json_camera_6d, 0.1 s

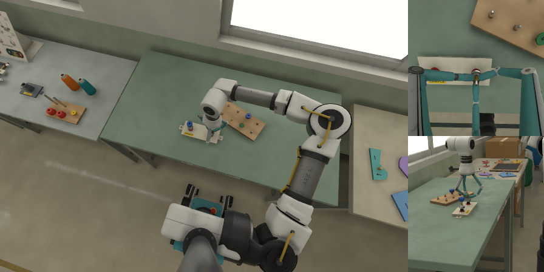R 36 -13 945, 1 36 93, 71 65 -26, 10, tips 0 -11 167, 10 6 167, -11 6 167. Camera 1805, 0 -36 -93
{"arm": {"position": [0.036, -0.013, 0.945], "rotation": [0.702, -0.665, 0.253, 0.712, 0.654, -0.256], "gripper": 0.010, "thumb": [0.000, -0.011, 0.167], "index": [0.010, 0.006, 0.167], "middle": [-0.011, 0.006, 0.167]}}

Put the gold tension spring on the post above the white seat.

{"arm": {"position": [0.036, -0.013, 0.945], "rotation": [0.703, -0.665, 0.253, 0.712, 0.654, -0.256], "gripper": 0.014, "thumb": [0.000, -0.014, 0.167], "index": [0.011, 0.007, 0.167], "middle": [-0.013, 0.007, 0.167]}}
